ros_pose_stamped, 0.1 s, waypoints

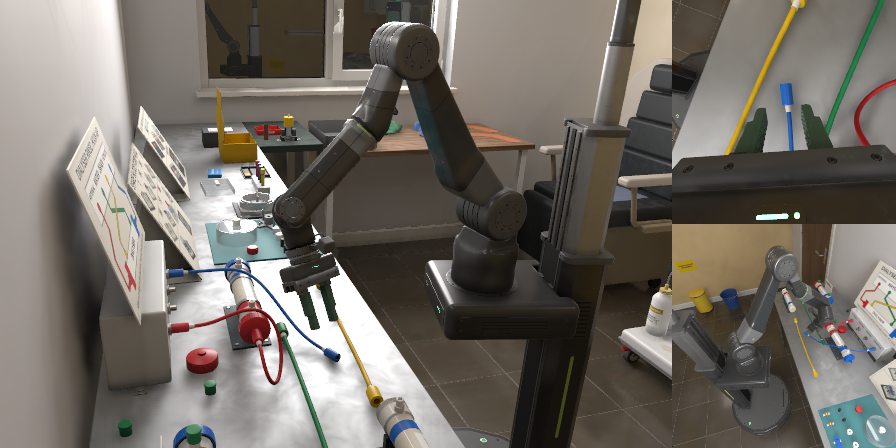R 444 209 73, -29 34 -90, 77 64 0, 38. Base. Camera 491 1222 663, -6 -93 -36, -100 6 3
pose: {position: {x: 0.4438, y: 0.2094, z: 0.0733}, orientation: {x: -0.413, y: -0.881, z: -0.095, w: 0.208}}
gripper: {position: 0.0383}
base: {forward: 0.0000, left: 0.0000, turn_left: 0.000}

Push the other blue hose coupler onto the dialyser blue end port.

pose: {position: {x: 0.4386, y: 0.2215, z: 0.0404}, orientation: {x: -0.397, y: -0.880, z: -0.105, w: 0.238}}
base: {forward: 0.0006, left: 0.0001, turn_left: 0.000}
